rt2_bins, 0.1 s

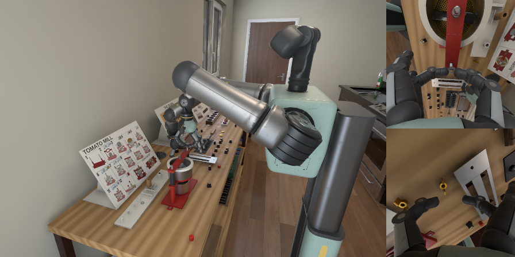R 599 -265 43, -13 -24 -96, -46 -84 28, 41, tips 0 -30 129, 23 103 129, 0 29 130, -23 102 129. L 495 -90 209, 0 0 -100, 100 0 0, 9, tips 0 15 129, 23 -77 145, 0 -11 130, -23 -79 145. Base. Camera 157 804 676, 30 -88 -36, -95 -33 1

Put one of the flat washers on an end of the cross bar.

0 128 128 128 128 128 128 171 128 128 128 128 128 128 128 128 128 128 128 128 128 128 126 129 128 127 255 128 128 128 128 128 128 128 128 128 128 128 128 128 128 128
